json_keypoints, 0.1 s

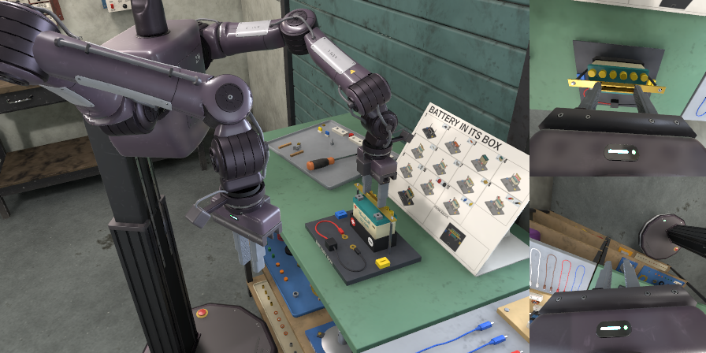R 355 -431 293, 0 1 -100, -87 50 1, 21. L 569 -9 149, -1 0 -100, 51 -86 0, 59. Base. Camera 530 -984 814, -21 83 -52, 98 19 -8
{"right": {"points": [355.9, -431.4, 413.3, 373.0, -440.9, 293.2, 337.7, -420.5, 293.5]}, "left": {"points": [569.6, -9.1, 268.5, 588.8, -43.4, 148.5, 548.6, 24.8, 148.6]}, "base": [0.0, 0.0, 0.000]}

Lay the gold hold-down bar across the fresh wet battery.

{"right": {"points": [355.7, -431.3, 413.4, 372.8, -440.9, 293.3, 337.5, -420.5, 293.5]}, "left": {"points": [570.1, -9.3, 267.6, 587.2, -39.5, 147.6, 551.9, 20.2, 147.6]}, "base": [0.1, -0.1, 0.000]}
